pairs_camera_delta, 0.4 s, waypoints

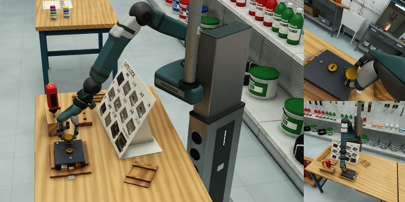R -350 148 1775, 2 96 26, -98 7 -19, 22, tips 15 20 124, 15 70 125, 6 45 63. Base. Camera 1080, 3 -87 -48

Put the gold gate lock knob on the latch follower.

position x=+0 y=-1 z=+0 rotation rx=+0.0 ry=+0.0 rz=-0.1 grip=+1 thumb thumb_x=+0 thumb_y=-2 thumb_z=+0 index index_x=+0 index_y=+2 index_z=+0 middle middle_x=+0 middle_y=+0 middle_z=+0 | base forward=+0 left=+0 turn_left=+0.0
